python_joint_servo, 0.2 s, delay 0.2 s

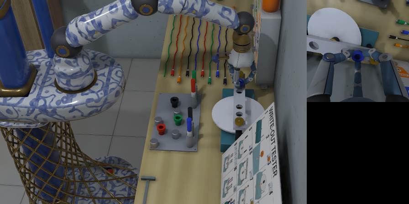R joints 5 54 12 64 -11 64 -63, 656 15 136, 0 0 -100, 34 94 0, 26, tips 0 -21 146, 18 11 146, -18 11 146. Torso joints 574. Base. Camera 544 -1331 1302, -11 72 -68, 99 8 -7
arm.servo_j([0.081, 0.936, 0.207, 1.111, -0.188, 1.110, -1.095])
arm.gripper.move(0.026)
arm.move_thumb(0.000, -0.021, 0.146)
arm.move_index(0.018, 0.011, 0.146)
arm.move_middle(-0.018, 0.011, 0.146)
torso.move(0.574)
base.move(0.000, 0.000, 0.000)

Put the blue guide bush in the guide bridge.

arm.gripper.move(0.032)
arm.move_thumb(0.000, -0.024, 0.146)
arm.move_index(0.021, 0.012, 0.145)
arm.move_middle(-0.021, 0.012, 0.146)
